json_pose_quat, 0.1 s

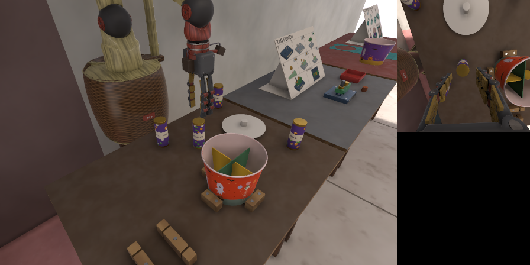R 518 46 172, 0 0 -100, 100 -3 0, 64. Camera 1015 -343 528, -64 49 -59, 62 78 -2
{"arm": {"position": [0.518, 0.046, 0.172], "rotation": [0.001, 0.716, 0.698, -0.002], "gripper": 0.064}}

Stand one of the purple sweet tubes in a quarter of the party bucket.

{"arm": {"position": [0.517, 0.046, 0.169], "rotation": [0.000, 0.716, 0.698, -0.002]}}
